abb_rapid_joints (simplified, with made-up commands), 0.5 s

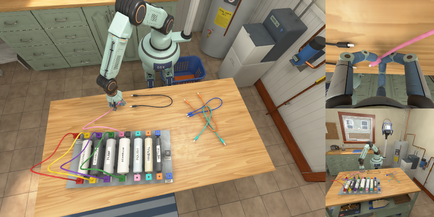R joints 42 42 96 6 41 73, 376 -353 35, -3 3 -100, -50 -87 -1, 8, tips 0 -15 132, 8 7 131, -4 10 130. Torso joints 304. Base. Camera 884 -197 937, -42 12 -90, 19 98 4
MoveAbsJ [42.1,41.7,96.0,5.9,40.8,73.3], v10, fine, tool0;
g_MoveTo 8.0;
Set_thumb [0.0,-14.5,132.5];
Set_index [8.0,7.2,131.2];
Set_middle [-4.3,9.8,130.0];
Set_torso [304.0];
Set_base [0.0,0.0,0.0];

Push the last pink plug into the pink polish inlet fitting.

MoveAbsJ [40.9,39.7,95.8,1.7,43.2,68.5], v40, fine, tool0;
g_MoveTo 0.0;
Set_thumb [0.0,0.0,123.3];
Set_index [-5.3,-2.7,119.4];
Set_middle [4.7,-3.4,118.8];
